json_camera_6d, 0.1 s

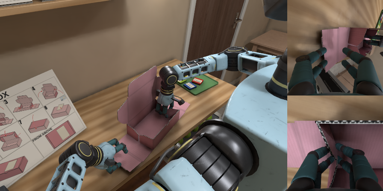R 103 89 933, -2 78 62, -59 49 -64, 0, tips 18 -6 131, 19 7 130, -19 6 129, -19 -7 131. L -95 225 702, 40 26 88, 45 -89 6, 38, tips 19 25 132, 19 -28 132, -19 -28 132, -19 25 131. Base. Camera 659, 1 -79 -61
{"right": {"position": [0.103, 0.089, 0.933], "rotation": [0.806, 0.377, -0.456, -0.592, 0.493, -0.638], "gripper": 0.000, "thumb": [0.018, -0.006, 0.131], "index": [0.019, 0.007, 0.130], "middle": [-0.019, 0.006, 0.129], "ring": [-0.019, -0.007, 0.131]}, "left": {"position": [-0.095, 0.225, 0.702], "rotation": [-0.798, -0.374, 0.473, 0.453, -0.890, 0.061], "gripper": 0.038, "thumb": [0.019, 0.025, 0.132], "index": [0.019, -0.028, 0.132], "middle": [-0.019, -0.028, 0.132], "ring": [-0.019, 0.025, 0.131]}, "base": [0.000, 0.000, 0.000]}

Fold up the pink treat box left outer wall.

{"right": {"position": [0.104, 0.095, 0.939], "rotation": [0.807, 0.368, -0.462, -0.591, 0.492, -0.640], "gripper": 0.000, "thumb": [0.018, 0.008, 0.124], "index": [0.019, -0.013, 0.119], "middle": [-0.019, -0.013, 0.119], "ring": [-0.019, 0.015, 0.119]}, "left": {"position": [-0.090, 0.209, 0.701], "rotation": [-0.797, -0.374, 0.475, 0.451, -0.891, 0.055], "gripper": 0.022, "thumb": [0.019, 0.025, 0.132], "index": [0.019, -0.023, 0.131], "middle": [-0.019, -0.024, 0.131], "ring": [-0.019, 0.026, 0.132]}, "base": [0.000, 0.000, 0.000]}
